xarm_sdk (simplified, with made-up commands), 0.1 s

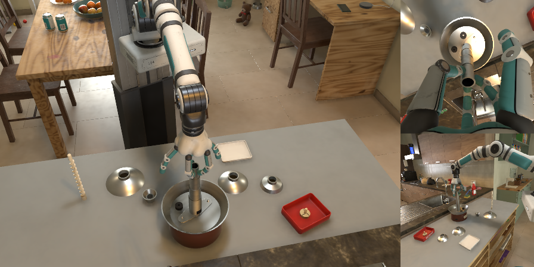R 747 -186 295, 4 -2 -100, 98 -19 4, 21, tips 0 -18 143, 89 -29 145, 12 15 143, -10 15 143, -89 -29 145. Base. Camera 1384 -542 1096, -64 38 -67, 51 86 0
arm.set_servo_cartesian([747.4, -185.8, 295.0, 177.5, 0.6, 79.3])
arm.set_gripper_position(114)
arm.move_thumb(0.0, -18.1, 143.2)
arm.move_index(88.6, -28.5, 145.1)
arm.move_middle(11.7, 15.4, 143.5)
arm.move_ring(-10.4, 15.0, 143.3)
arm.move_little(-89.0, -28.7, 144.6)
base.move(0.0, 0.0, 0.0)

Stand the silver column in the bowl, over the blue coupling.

arm.set_servo_cartesian([747.8, -185.4, 294.0, 177.0, 0.8, 77.2])
arm.set_gripper_position(33)
arm.move_thumb(1.0, 3.0, 129.7)
arm.move_index(88.7, -28.5, 145.0)
arm.move_middle(0.8, -2.6, 130.6)
arm.move_ring(0.4, -0.5, 132.0)
arm.move_little(-89.9, -29.1, 144.5)
base.move(0.1, 0.2, 0.0)
